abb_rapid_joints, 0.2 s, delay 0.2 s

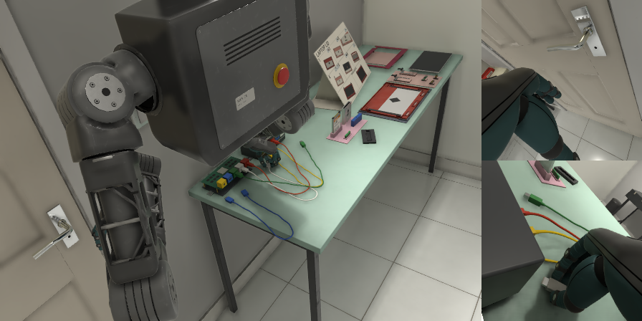R joints 2 12 2 63 -16 -90 137, 325 -450 15, 3 -3 -100, -74 -68 0, 14, tips 15 31 124, 24 59 125, 7 60 125, -10 40 66. L joints -30 21 -31 134 -36 -97 87, 262 215 237, 0 0 -100, -58 -82 1, 96, tips 15 12 123, 21 -106 124, 4 -106 125, -13 -107 122. Torso joints 624. Base. Camera -534 493 949, 60 -56 -58, -74 -65 -14
T_ROB_R: MoveAbsJ [2.1,11.8,1.6,62.5,-15.9,-89.9,137.1], vmax, fine, tool0;
T_ROB_R: g_MoveTo 13.7;
T_ROB_R: Set_thumb [14.9,31.0,124.3];
T_ROB_R: Set_index [24.0,58.9,125.4];
T_ROB_R: Set_middle [6.6,60.4,124.8];
T_ROB_R: Set_ring [-9.9,40.4,65.8];
T_ROB_L: MoveAbsJ [-30.2,21.0,-30.7,133.7,-36.4,-96.8,86.6], vmax, fine, tool0;
T_ROB_L: g_MoveTo 96.0;
T_ROB_L: Set_thumb [15.0,12.0,123.1];
T_ROB_L: Set_index [21.1,-105.6,124.2];
T_ROB_L: Set_middle [4.0,-106.2,125.3];
T_ROB_L: Set_ring [-12.6,-106.9,121.5];
Set_torso [624.3];
Set_base [0.0,0.0,0.0];

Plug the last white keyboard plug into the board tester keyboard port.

T_ROB_R: MoveAbsJ [1.4,11.8,1.8,64.1,-15.8,-90.7,136.7], vmax, fine, tool0;
T_ROB_R: g_MoveTo 0.0;
T_ROB_R: Set_thumb [15.9,44.0,120.3];
T_ROB_R: Set_index [22.9,51.7,123.2];
T_ROB_R: Set_middle [5.6,54.4,122.8];
T_ROB_R: Set_ring [-9.8,40.4,60.5];
